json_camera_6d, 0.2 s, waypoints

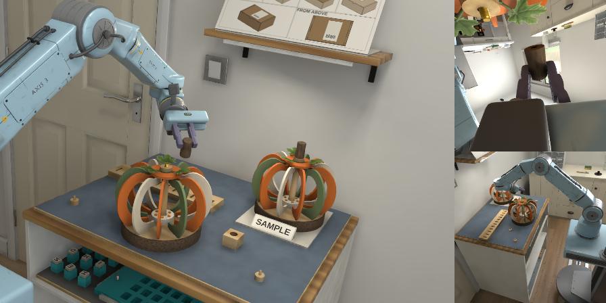R -106 -21 1040, 26 77 -58, 92 -3 38, 24. Base. Camera 610, 12 -93 -34
{"arm": {"position": [-0.106, -0.021, 1.040], "rotation": [-0.281, 0.635, 0.720, 0.923, -0.027, 0.384], "gripper": 0.024}, "base": [0.000, 0.000, 0.000]}

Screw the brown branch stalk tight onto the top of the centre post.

{"arm": {"position": [-0.134, -0.020, 1.048], "rotation": [-0.331, 0.760, 0.559, 0.754, -0.143, 0.641], "gripper": 0.018}, "base": [0.000, 0.000, 0.000]}
